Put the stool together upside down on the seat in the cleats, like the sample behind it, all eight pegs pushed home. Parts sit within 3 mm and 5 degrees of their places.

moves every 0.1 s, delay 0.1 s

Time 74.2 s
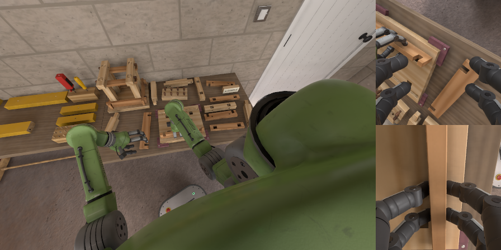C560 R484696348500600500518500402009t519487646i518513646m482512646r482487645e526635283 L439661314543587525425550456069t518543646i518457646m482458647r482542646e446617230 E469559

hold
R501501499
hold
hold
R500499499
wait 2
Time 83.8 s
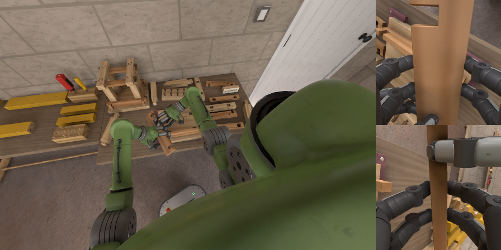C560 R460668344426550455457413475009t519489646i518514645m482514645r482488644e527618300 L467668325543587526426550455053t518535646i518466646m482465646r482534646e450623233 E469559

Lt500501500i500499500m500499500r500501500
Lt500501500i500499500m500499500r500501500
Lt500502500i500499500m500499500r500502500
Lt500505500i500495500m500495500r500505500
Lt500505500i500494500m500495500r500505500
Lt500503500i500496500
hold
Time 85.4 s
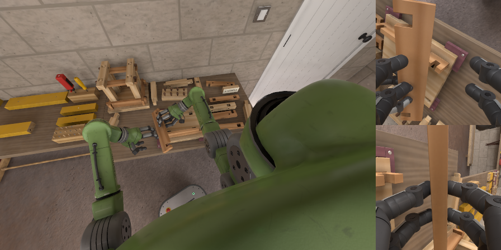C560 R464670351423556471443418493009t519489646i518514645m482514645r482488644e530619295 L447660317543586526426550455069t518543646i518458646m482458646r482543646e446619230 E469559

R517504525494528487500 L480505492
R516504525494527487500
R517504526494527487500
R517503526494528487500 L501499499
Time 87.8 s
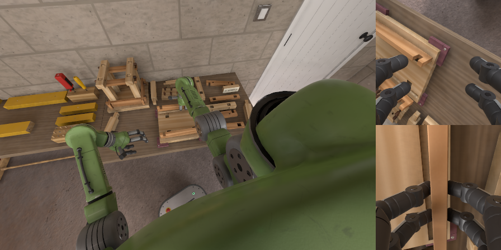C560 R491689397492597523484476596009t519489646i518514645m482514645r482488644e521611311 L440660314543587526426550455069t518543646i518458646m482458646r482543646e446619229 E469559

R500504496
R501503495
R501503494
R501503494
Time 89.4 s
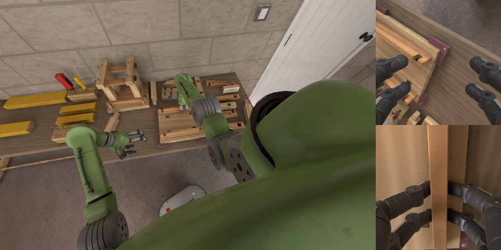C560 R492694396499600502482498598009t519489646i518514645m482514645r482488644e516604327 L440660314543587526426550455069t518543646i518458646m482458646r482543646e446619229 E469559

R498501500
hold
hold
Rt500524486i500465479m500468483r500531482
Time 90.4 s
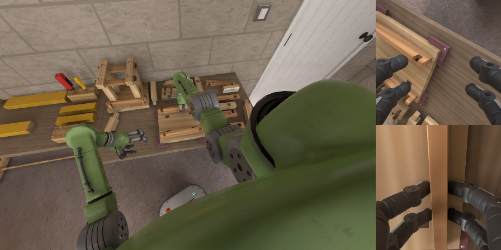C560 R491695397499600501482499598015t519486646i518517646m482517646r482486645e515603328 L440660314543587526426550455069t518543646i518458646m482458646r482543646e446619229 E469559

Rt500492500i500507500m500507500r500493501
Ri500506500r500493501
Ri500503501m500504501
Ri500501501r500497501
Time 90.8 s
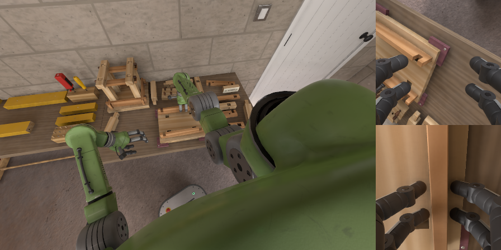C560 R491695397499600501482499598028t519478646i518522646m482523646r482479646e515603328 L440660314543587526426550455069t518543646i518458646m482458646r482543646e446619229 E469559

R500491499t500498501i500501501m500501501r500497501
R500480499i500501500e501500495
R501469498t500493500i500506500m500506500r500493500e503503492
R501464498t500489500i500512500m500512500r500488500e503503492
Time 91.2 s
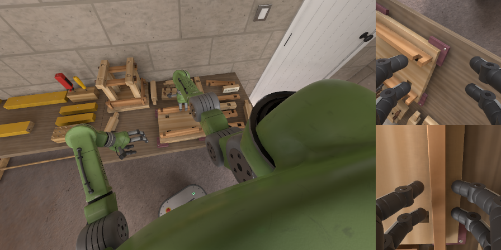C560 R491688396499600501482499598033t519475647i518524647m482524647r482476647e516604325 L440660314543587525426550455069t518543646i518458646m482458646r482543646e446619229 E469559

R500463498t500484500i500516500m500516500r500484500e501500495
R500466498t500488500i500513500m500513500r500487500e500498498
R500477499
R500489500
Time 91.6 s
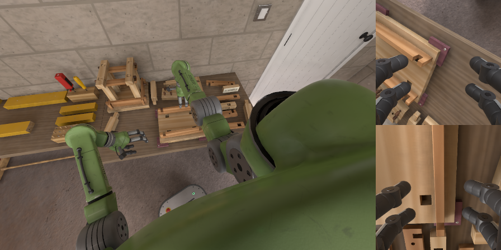C560 R491674397499600502482498598064t519460647i518540647m482540647r482461647e517603323 L440660314543587526426550455069t518543646i518458646m482458646r482543646e446619229 E469559

hold
hold
hold
B502499499
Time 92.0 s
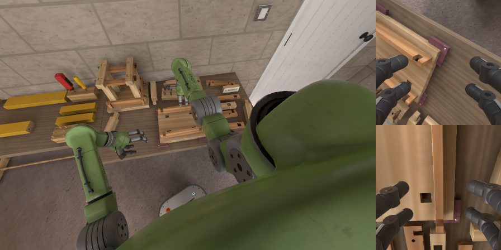C560 R491674397499600501482499598065t519459647i518541647m482541647r482459647e517603323 L440660314543587526426550455069t518543646i518458646m482458646r482543646e446619229 E469559

B508495495
B516490489
B524485483
B530480479
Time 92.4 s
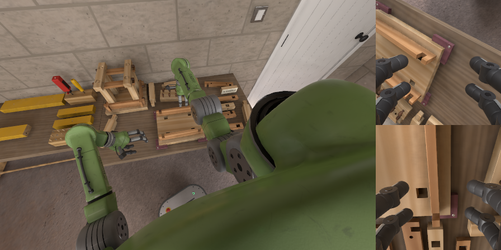C560 R491673398499600501482499598065t519459647i518541647m482541647r482459647e517603326 L439660315543586526426550455069t518543646i518458646m482458646r482543646e446619232 E469559

B537475475
B543472471
B547469467
B550466464
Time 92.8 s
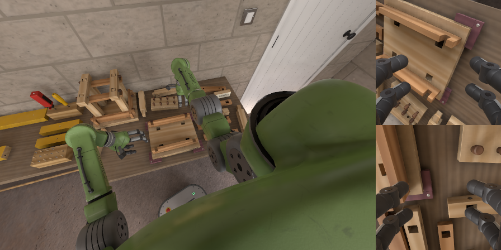C560 R491674397499600501482499598065t519459647i518541647m482541647r482459647e517603324 L439660314543587526426550455069t518543646i518458646m482458646r482543646e446619230 E469559

B552464463
B553464462
B553464462
B553465463
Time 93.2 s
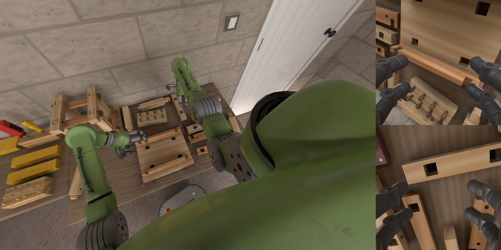C560 R491674397499600501482499598065t519459647i518541647m482541647r482459647e517603323 L440660314543587526426550455069t518543646i518458646m482458646r482543646e446619229 E469559

R501499498 B551466465
B547469467
B542472470
B537476474
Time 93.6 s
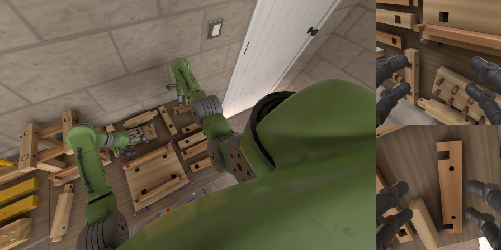C560 R492675396499600501482499598065t519459647i518541647m482541647r482459647e518603321 L440660313543587525426550455069t518543646i518458646m482458646r482543646e446618228 E469559

B531480479
B524484483
B517489488
B509495494
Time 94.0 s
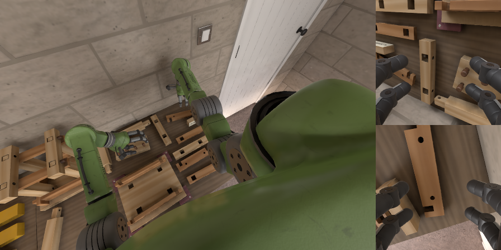C560 R491674396499600501482499598065t519459647i518541647m482541647r482459647e517603321 L440660313543587525426550455069t518543646i518458646m482458646r482543646e446618227 E469559

hold
hold
hold
hold
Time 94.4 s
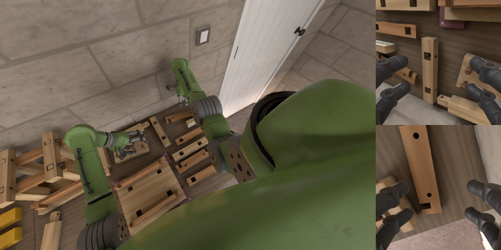C560 R491674397499600501482499598065t519459647i518541647m482541647r482459647e517603323 L440660314543587526426550455069t518543646i518458646m482458646r482543646e446619230 E469559

hold
hold
E510501
E535504
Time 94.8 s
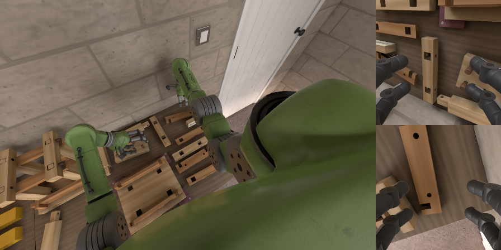C560 R492674396499600501483499599065t519459647i518541647m482541647r482459647e518603323 L440660314543587525426550455069t518543646i518458646m482458646r482543646e446619229 E470559

E568508
E594511
E603512
E590510
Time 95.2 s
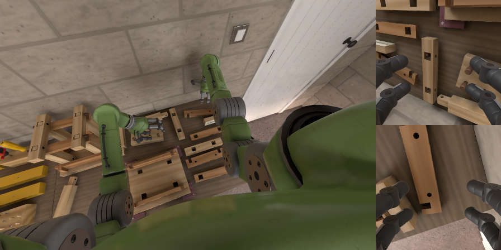C562 R546673391500600501515499599065t519459647i518541647m482541647r482459647e546602314 L470659330549587510415550482069t518543646i518458646m482458646r482543646e448618248 E488562

E559507
hold
hold
hold
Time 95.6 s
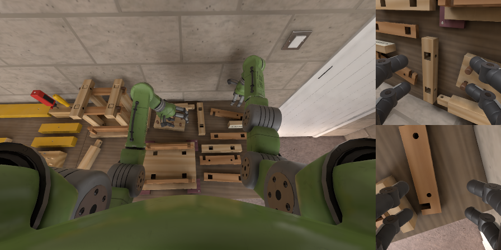C564 R577673379500600501535499594065t519459647i518541647m482541647r482459647e561602303 L490659334550587500413550499069t518543646i518458646m482458646r482543646e452617258 E500563

hold
hold
hold
R493504497500498500500
R486510495500497500500
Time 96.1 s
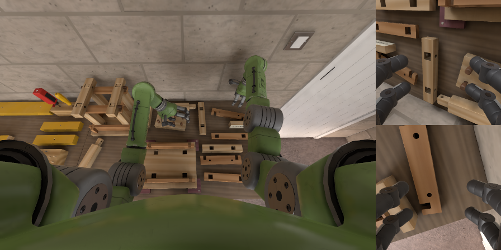C564 R577673379500600501535499594065t519459647i518541647m482541647r482459647e561602302 L490659334550587500413550499069t518543646i518458646m482458646r482543646e452617259 E500563

R479515494500496500500
R476518493499494500500
R473524492499493500500
R472529492500494500500
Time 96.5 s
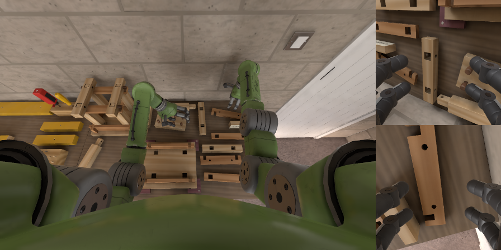C564 R568680377500600500528500596066t519459647i518541647m482541647r482459647e557607301 L490659334550587500413550499069t518543646i518458646m482458646r482543646e452617259 E500563

R478530494500495500500
R488526496500497500500
R495514498
hold
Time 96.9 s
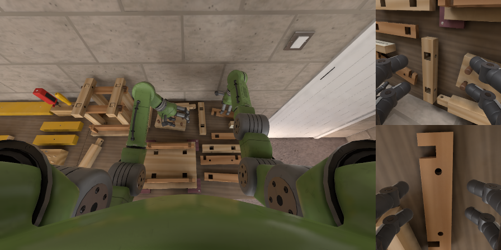C564 R561692375500600499522501597066t519459647i518541647m482541647r482459647e555611300 L490659334550587500413550499069t518543646i518458646m482458646r482543646e453617259 E500563

R500499499
hold
R499501498
R498509498
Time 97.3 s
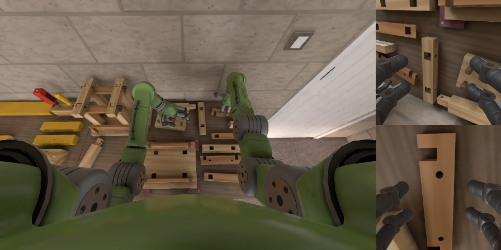C564 R561693375500600500522500597066t519459647i518541647m482541647r482459647e554611300 L490659334550587500413550499069t518543646i518458646m482458646r482543646e452617259 E500563

R498518498
R499521498
R499520498t500503500i500497500m500497500r500503500
R499516498i500495500m500495500r500505500
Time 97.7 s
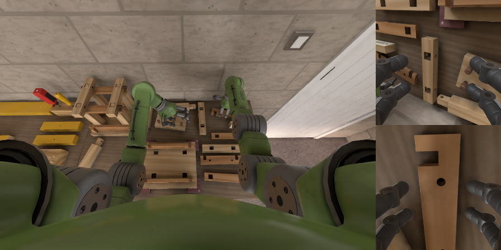C564 R560701374500600499522501597065t519460647i518540647m482540647r482460647e554613301 L490659334550587500413550499069t518543646i518458646m482458646r482543646e452617259 E500563

R500511499t500511499i500484498m500484498r500516498
R500506499t500504500i500497500m500496500r500504500
Rt500507500i500495500m500495500r500505500
Rt500501500i500499500m500499500r500501500
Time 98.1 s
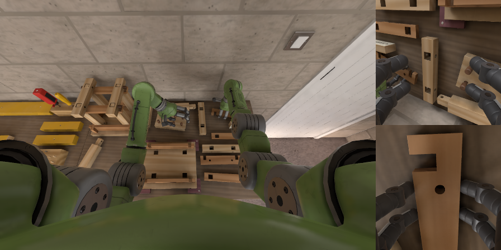C564 R560704374500600500522500597048t519468647i518532647m482532646r482468646e554614302 L490659334550587500413550499069t518543646i518458646m482458646r482543646e452617259 E500563

Rt500512497i500481496m500482496r500518496
Rt500523492i500467488m500466488r500533488
R500497499t500530489i500458482m500458482r500541482 L498499500t500497500i500503500m500503500r500497500
R500486499r500541482 L490496507t500491500i500509500m500509500r500491500
R499473498501499500500i500460482 L481493516t500488500i500512500m500512500r500488500
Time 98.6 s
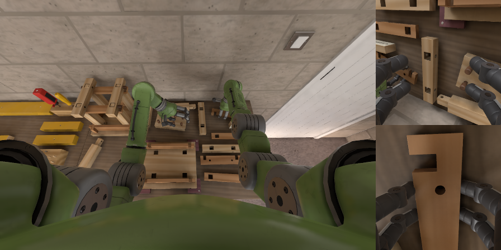C564 R560704374500600500522500597043t519470646i518529646m482530646r482470646e554613301 L490659335550587500413550499066t518541646i518459646m482459646r482541646e452617260 E500563

R492464495503495502500 L471490525t500488500i500512500m500512500r500488500
R483463489505490504500 L465488530t500489500i500511500m500511500r500488500
R473471483509484507500 L467489528t500493499i500511498m500511498r500489498
R465480478512479510500 L474491521500500501500t500499500i500501500m500501500r500499500
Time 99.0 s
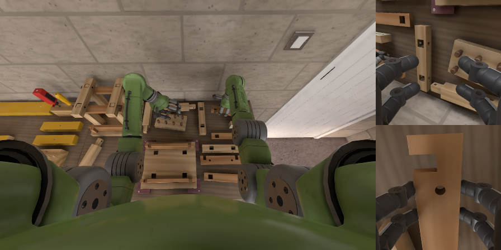C564 R555690372496600506513495599043t519470646i518529646m482530646r482470646e553614289 L478654346550586500414550499037t518526646i518473646m482473647r482527646e449613271 E500563

R461485474513476511500e495517455 L486495510t500499500i500502500m500502500r500498500
R460486475513475511500e496515459 L496497502t500489497i500515496m500515496r500485496
R461488475513475512500e497513463 L500499499t500499501i500501501m500501501r500499501
R461488476513476512500e498510467 L501498499501500500500t500496500i500506499m500506499r500494499
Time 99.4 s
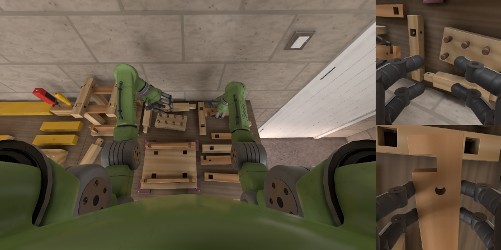C564 R539683362476595520481475595043t519470646i518529646m482530646r482470646e551620271 L473653350550587499413550499021t518520645i518482644m482482645r482518644e448611275 E500563

R460488476513476512500e498509470 Lt500505502i500493502m500493502r500507502
R460488477514475512500 L500500500
R460488477514475512500
R460488477514476512500
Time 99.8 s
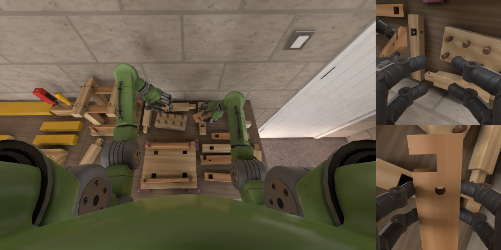C563 R522678353453585525457453577043t519470646i518529646m482530646r482470646e550624259 L473652351550587500413550500030t518523647i518478646m482478646r482522646e448611275 E500563

R460488476514476512500
R460488476514475512500
R461488477514475512500
R461488478514476512500
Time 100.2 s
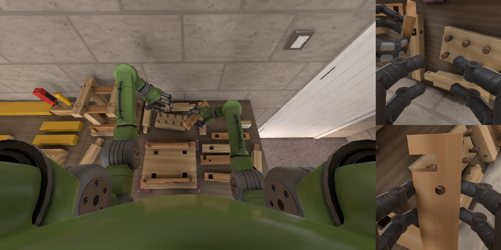C563 R505672344432571521444432548043t519470646i518529646m482530646r482470646e550626253 L473652351550587500413550500031t518524647i518477646m482477646r482523646e448611275 E500563

R462489479513477511500
R464489480512478510500
R470491483510481509500
R476493486508485508500
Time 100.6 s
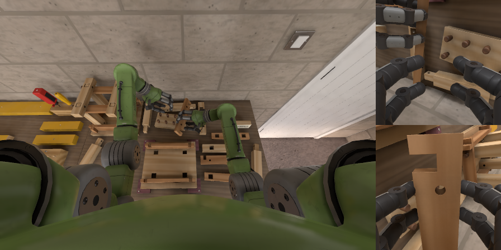C563 R489667335418557508445418516043t519470646i518529646m482530646r482470646e549628253 L473652351550587500413550500031t518524647i518476646m482477646r482523646e448611275 E500563

R482494489507489506500
R487496491505491504500
R492497495
R497498498501498501500
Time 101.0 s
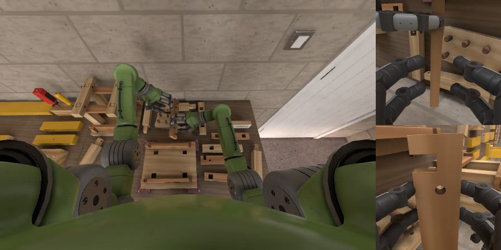C563 R482665331414550500450414501043t519470646i518529646m482530646r482470646e548628255 L473652351550587500413550500031t518524647i518476646m482477646r482523646e448611275 E500563

hold
hold
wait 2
L501499498
R501499498
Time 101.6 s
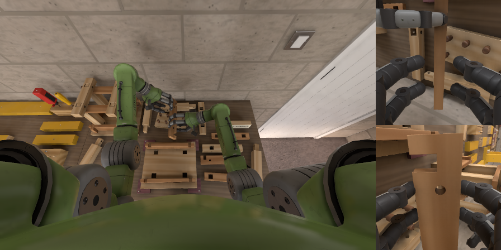C563 R482665331413550499450413500043t519470646i518529646m482530646r482470646e548628255 L473652351550587500413550500031t518524647i518476646m482477646r482523646e448611275 E500563

hold
hold
hold
L504508497t500498500i500502500m500502500r500498500
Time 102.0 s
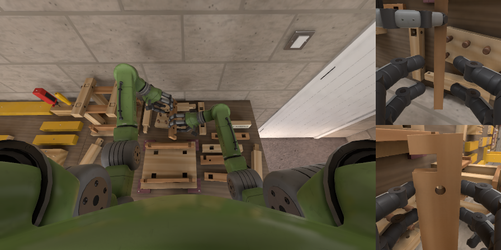C563 R482665330413550499450413500043t519470646i518529646m482530646r482470646e548628255 L473652351550587500413550500031t518524647i518476646m482477646r482523646e448611275 E500563

L507517496501499499500t500494498i500507498m500507498r500493498
L509521496t500498500i500501500m500502500r500499500
L511518497t500499501i500501501m500501501r500499501
L510516499t500499500i500501500m500502500r500499500
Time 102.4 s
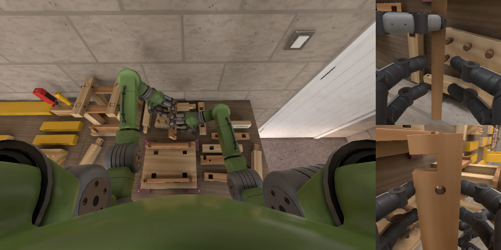C563 R482665330413550499450413500043t519470646i518529646m482530646r482470646e548628255 L476659350551586501414551499025t518521646i518480646m482480646r482520646e449616273 E500563

L509514499t500493498i500510497m500510497r500490497
L505508499t500495500i500504500m500504500r500496500
Li500502501m500502501r500498501
Lt500498501i500496502m500496502r500504502
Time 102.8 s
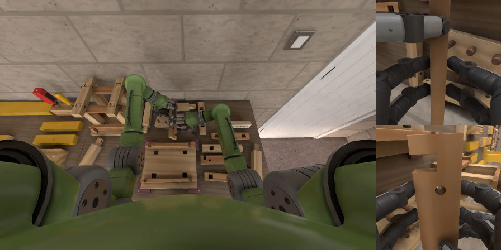C564 R482665330413550499450413500043t519470646i518529646m482530646r482470646e548628255 L479664350551586501414551499015t518516646i518484645m482484646r482516645e450617273 E500563

Lt500496501
Lt500495500
Lt500497499i500504499m500505499r500496499
Lt500488494i500520492m500521492r500480492
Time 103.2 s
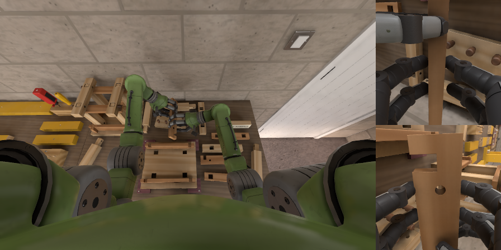C563 R482665330413550499450413500043t519470646i518529646m482530646r482470646e548628255 L479664350551586501414551499014t518512647i518482647m482482647r482518647e450617273 E500563

Lt500478487i500534482m500534481r500466482
R500500499 Lt500473483i500537478m500537477r500465479
Rt500521493i500469488m500468488r500531488 Li500535479r500467480
Rt500507499i500489498m500488498r500511498
Rt500499500i500501500m500500501r500499500 Lt500474485i500535479
Rt500499500i500501500m500501500r500499500
Rt500499500i500501500m500501500r500499500
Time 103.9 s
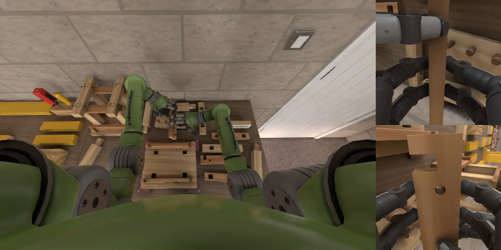C563 R482665330413550499450413500048t519468646i518532646m482532647r482468646e548628255 L479664350551586501414551500009t518511646i518486645m482486645r482511644e450618272 E500563

Rt500498500i500501500m500501499r500498500
Rt500496500i500505500m500504500r500495500
Rt500495500i500506500m500505500
Rt500497500i500504500m500504500
Rm500502500
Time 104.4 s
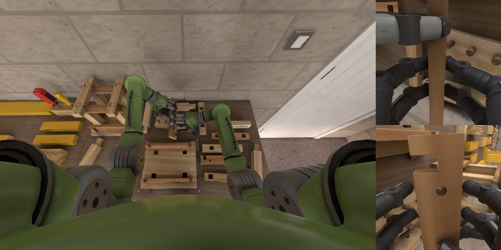C563 R482665330413550499450413500058t519463646i518537646m482537647r482464646e548628255 L479664350551586501414551499009t519511645i518486645m482486645r482512644e450617272 E500563

R502498499t500498500i500503500m500503500r500497500
R513492499t500497500r500496500
R524486500
R532484502
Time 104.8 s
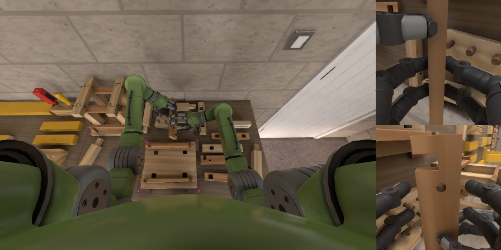C564 R487662331413550500450413500063t519461646i518539646m482539646r482461646e549627254 L479664350551586501414551499009t519511645i518486645m482486645r482512644e450617272 E500563

R535486505 L502499498
R542491513 L506500492500500502500
R549495522 L512502485500500504500
R553498526 L518503477500500506500
